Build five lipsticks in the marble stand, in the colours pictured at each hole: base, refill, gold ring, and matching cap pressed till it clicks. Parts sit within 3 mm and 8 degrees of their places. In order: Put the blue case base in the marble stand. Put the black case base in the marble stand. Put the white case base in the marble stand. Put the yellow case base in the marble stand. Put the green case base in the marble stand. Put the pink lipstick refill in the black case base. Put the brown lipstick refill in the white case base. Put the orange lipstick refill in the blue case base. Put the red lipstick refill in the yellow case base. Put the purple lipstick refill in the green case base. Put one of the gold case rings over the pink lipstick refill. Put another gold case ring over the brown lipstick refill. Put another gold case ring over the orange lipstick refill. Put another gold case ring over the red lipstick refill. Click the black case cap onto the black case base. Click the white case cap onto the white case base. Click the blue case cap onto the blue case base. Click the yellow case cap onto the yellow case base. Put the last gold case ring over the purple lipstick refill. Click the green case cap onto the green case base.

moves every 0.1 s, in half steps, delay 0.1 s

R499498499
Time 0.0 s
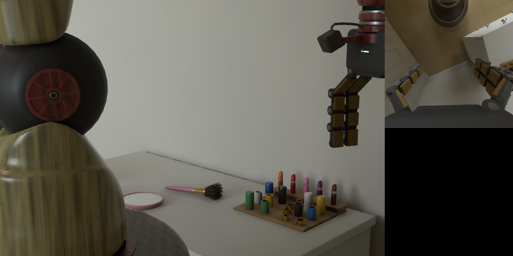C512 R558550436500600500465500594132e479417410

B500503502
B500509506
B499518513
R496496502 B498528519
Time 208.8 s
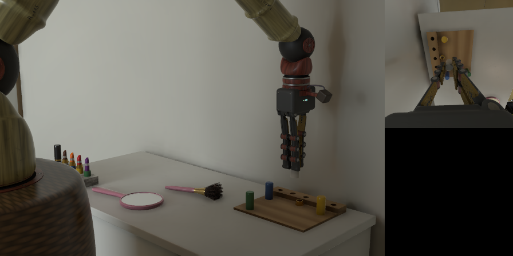C512 R557587566502600500427501431019e480457519

R383488560501496501500
R378496558501496501500
R380498557
R380498557500496503500
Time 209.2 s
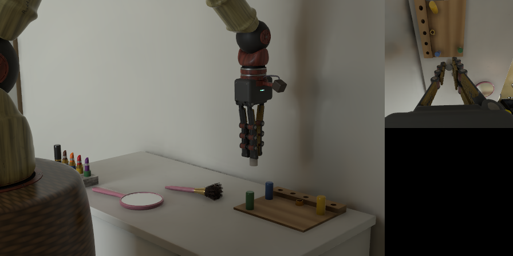C512 R530582580502600500429501430019e466449524

R381496558500496503500
R381496558500496503500
R381498558501496501500
R381498558501496501500
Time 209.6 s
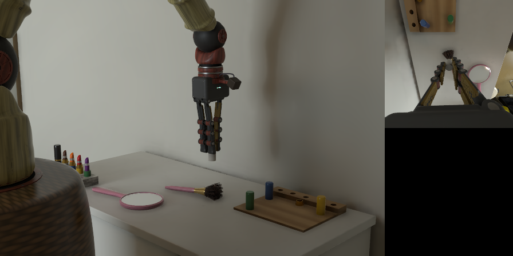C512 R505582592502600499431501428019e453445530

R381496558501496501500
R381496558501496501500
R381498558500496503500
R381496558500496503500
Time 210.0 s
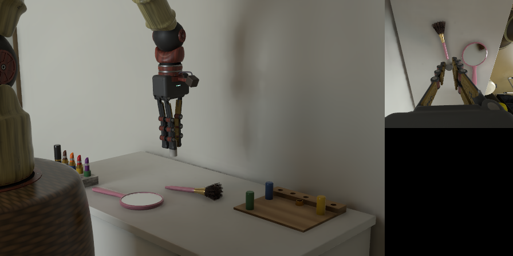C512 R479582605502600499433501426019e441443535

R381496558503496503500
R381496558503496503500
R381498558501496501500
R381498558501496501500
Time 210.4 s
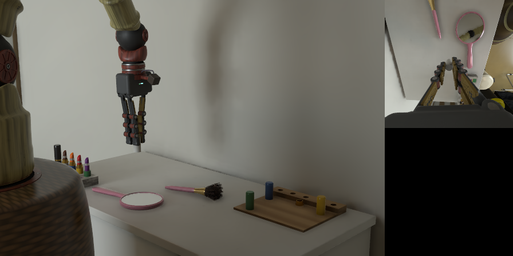C512 R457582616502600500435501424019e429444541

R381496558501496501500
R381496558500496503500
R381496558
R384496555501498501500
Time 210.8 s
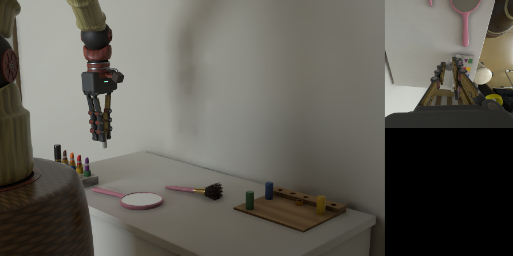C512 R429582630502600499437501422019e417447548

R388496554501498501500
R405502545503498503500
R430510533
R461514518
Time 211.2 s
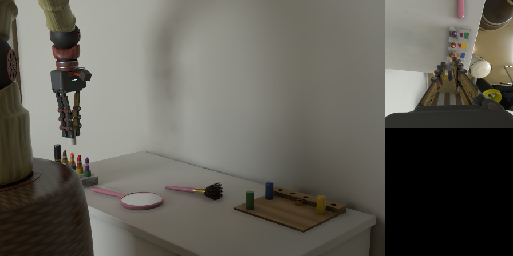C512 R405583642502600499438501421019e405453555

R485514507
R497508500
R500502497
hold
